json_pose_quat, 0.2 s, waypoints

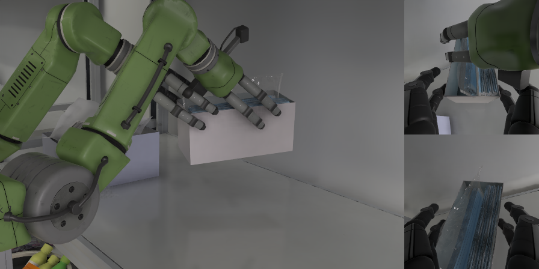R 705 -79 177, 82 10 -57, -8 -96 -28, 122, tips 18 -69 147, 18 69 146, -18 58 148, -18 -59 149. L 616 -36 171, 79 -30 -54, -42 -90 -11, 116, tips 18 66 146, 18 -66 146, -18 -52 149, -18 54 149. Camera 79 -654 335, 65 72 -26, 75 -66 4
{"right": {"position": [0.705, -0.079, 0.177], "rotation": [0.107, -0.881, 0.100, -0.451], "gripper": 0.122, "thumb": [0.018, -0.069, 0.147], "index": [0.018, 0.069, 0.146], "middle": [-0.018, 0.058, 0.148], "ring": [-0.018, -0.059, 0.149]}, "left": {"position": [0.616, -0.036, 0.171], "rotation": [0.054, 0.851, -0.215, 0.476], "gripper": 0.116, "thumb": [0.018, 0.066, 0.146], "index": [0.018, -0.066, 0.146], "middle": [-0.018, -0.052, 0.149], "ring": [-0.018, 0.054, 0.149]}}

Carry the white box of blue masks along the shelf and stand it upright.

{"right": {"position": [0.681, -0.121, 0.171], "rotation": [0.093, -0.879, 0.127, -0.449], "thumb": [0.018, -0.069, 0.146], "middle": [-0.018, 0.050, 0.149], "ring": [-0.018, -0.052, 0.149]}, "left": {"position": [0.596, -0.073, 0.167], "rotation": [0.069, 0.847, -0.241, 0.470], "middle": [-0.018, -0.044, 0.149], "ring": [-0.018, 0.044, 0.149]}}
